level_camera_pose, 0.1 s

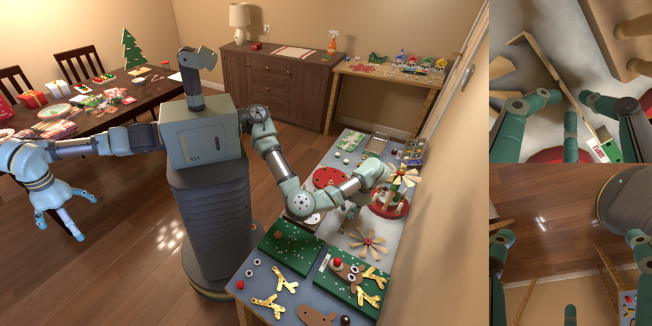R -546 565 445, 0 100 0, 98 0 21, 142, tips 0 -82 147, 71 41 147, -71 41 147. L 380 812 633, -11 99 9, -79 -14 60, 26, tips 0 21 147, 18 -10 147, -18 -10 147. Base. Camera 849, -4 64 76, 100 6 0
R363641361500600500598500521142t500500500i500500500m500500500 L595703408489599509421486560026t500500500i500500500m500500500 B500500500

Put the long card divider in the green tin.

L595706408489599509421486560026i499500501m501500501
